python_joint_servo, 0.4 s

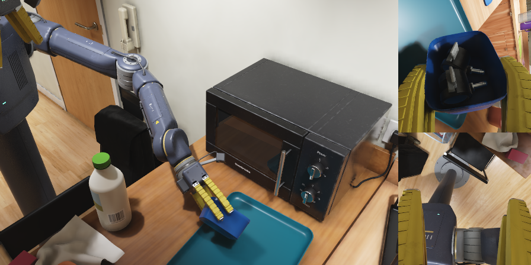R joints 129 42 -71 121 -93 139 -134, 311 -191 1398, 0 0 -100, -11 -99 0, 110. L joints 81 -10 -98 49 53 -32 -46, 818 -279 1017, 67 -55 -50, 22 -50 84, 90. Camera 861 -839 1738, -14 78 -62, 99 17 -1
right.servo_j([2.249, 0.729, -1.243, 2.106, -1.616, 2.426, -2.335])
right.gripper.move(0.110)
left.servo_j([1.408, -0.177, -1.703, 0.862, 0.922, -0.564, -0.809])
left.gripper.move(0.090)

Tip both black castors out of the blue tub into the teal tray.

right.servo_j([2.249, 0.728, -1.242, 2.106, -1.616, 2.426, -2.334])
left.servo_j([1.381, -0.188, -1.645, 0.794, 0.962, -0.542, -0.643])
left.gripper.move(0.086)
